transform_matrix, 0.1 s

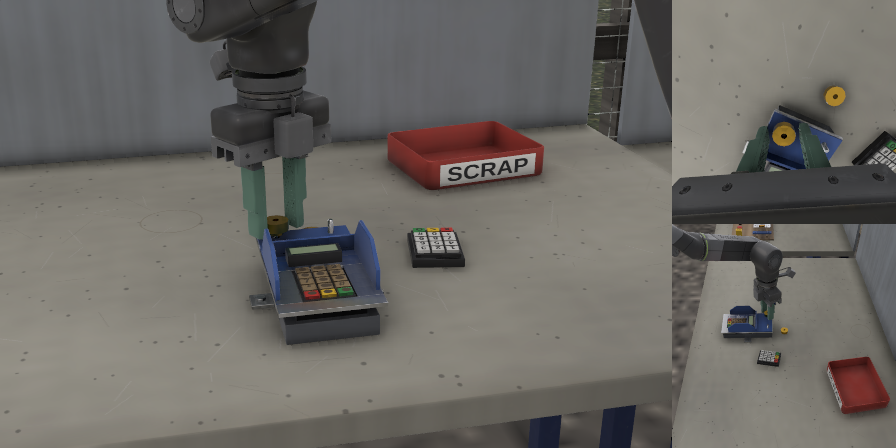R 625 75 56, 0 0 -100, 7 -100 0, 35. Base. Camera -78 519 390, 74 -55 -38, -60 -80 -1
matrix: 0.998 0.067 -0.002 0.625 0.067 -0.998 -0.002 0.075 -0.003 0.002 -1.000 0.056; gripper: 0.035
base: 0.000 0.000 0.000

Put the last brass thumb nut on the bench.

matrix: 0.990 -0.141 -0.004 0.625 -0.141 -0.990 -0.002 0.075 -0.004 0.003 -1.000 0.056
